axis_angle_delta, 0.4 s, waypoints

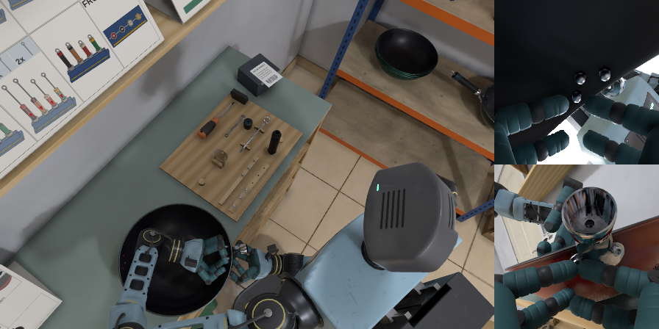R 262 193 62, 53 79 32, 84 -44 -32, 0, tips 19 -7 109, 19 9 109, -19 1 108, -19 -9 119. L 252 191 94, -69 -69 -22, 40 -61 68, 12, tips 19 14 109, 19 -14 109, -19 -14 109, -19 14 109. Base. Camera 105 348 1090, 32 -34 -88, -60 -80 9

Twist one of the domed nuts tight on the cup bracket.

right position: 0.0 0.0 0.0; rotation: 0.96 -0.06 -0.27 0.1; thumb: 0.0 0.3 -0.1; index: 0.0 -0.3 -0.2; middle: 0.0 -0.2 -0.1; ring: 0.0 0.2 0.0
left position: 1.5 -1.3 0.5; rotation: 0.54 0.73 0.42 61.5; thumb: 0.0 0.0 0.0; index: 0.0 0.0 0.0; middle: 0.0 0.1 0.0; ring: 0.0 0.0 0.0
base: 0.0 0.0 0.0
